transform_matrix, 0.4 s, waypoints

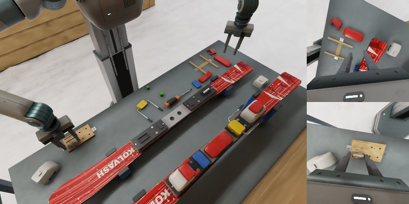R 322 -499 41, 0 0 -100, 0 100 0, 58. L 451 473 144, 0 0 -100, 86 51 0, 45. Base. Camera 833 -361 801, -48 33 -81, 62 78 -4
right matrix: -1.000 -0.002 -0.001 0.322 -0.002 1.000 0.003 -0.499 0.001 0.003 -1.000 0.041; gripper: 0.058
left matrix: -0.509 0.861 0.002 0.451 0.861 0.509 0.000 0.473 -0.001 0.002 -1.000 0.144; gripper: 0.045
base: 0.000 0.000 0.000

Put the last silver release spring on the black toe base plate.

right matrix: -1.000 -0.002 0.000 0.322 -0.002 1.000 0.002 -0.499 0.000 0.002 -1.000 0.037
